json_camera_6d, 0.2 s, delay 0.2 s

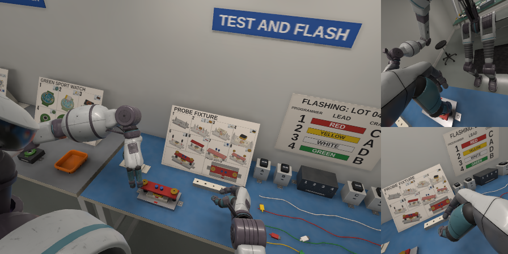R 111 259 888, -56 12 82, 74 -37 56, 11, tips 21 36 153, 23 81 155, 9 54 93. L -225 206 943, -4 81 58, -36 -55 75, 38, tips 21 -29 153, 33 -87 154, 9 -87 154. Camera 858, 4 -80 -59
{"right": {"position": [0.111, 0.259, 0.888], "rotation": [-0.369, -0.922, -0.117, 0.742, -0.367, 0.561], "gripper": 0.011, "thumb": [0.021, 0.036, 0.153], "index": [0.023, 0.081, 0.155], "middle": [0.009, 0.054, 0.093]}, "left": {"position": [-0.225, 0.206, 0.943], "rotation": [-0.930, 0.184, -0.318, -0.365, -0.552, 0.750], "gripper": 0.038, "thumb": [0.021, -0.029, 0.153], "index": [0.033, -0.087, 0.154], "middle": [0.009, -0.087, 0.154]}}

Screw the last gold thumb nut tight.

{"right": {"position": [0.111, 0.258, 0.888], "rotation": [-0.369, -0.922, -0.116, 0.742, -0.367, 0.560], "gripper": 0.011, "thumb": [0.021, 0.035, 0.153], "index": [0.023, 0.081, 0.155], "middle": [0.009, 0.054, 0.093]}, "left": {"position": [-0.281, 0.199, 0.881], "rotation": [-0.930, 0.176, -0.323, -0.365, -0.551, 0.751], "gripper": 0.038, "thumb": [0.022, -0.029, 0.153], "index": [0.033, -0.087, 0.154], "middle": [0.008, -0.086, 0.154]}}
